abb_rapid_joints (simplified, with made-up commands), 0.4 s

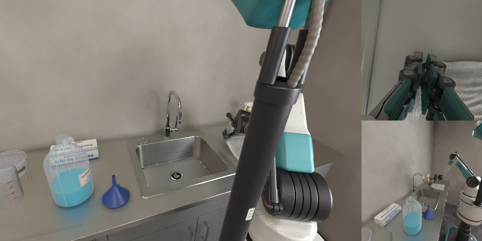R joints 21 45 152 13 57 156, 717 -209 58, 57 -1 -82, -2 -100 0, 7. Torso joints 213. Camera -226 403 684, 86 -26 -44, -26 -96 7
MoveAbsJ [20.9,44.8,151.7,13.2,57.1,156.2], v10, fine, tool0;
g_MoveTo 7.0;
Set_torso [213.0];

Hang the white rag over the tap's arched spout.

MoveAbsJ [18.7,34.0,141.3,13.9,56.3,155.9], v300, fine, tool0;
g_MoveTo 7.2;
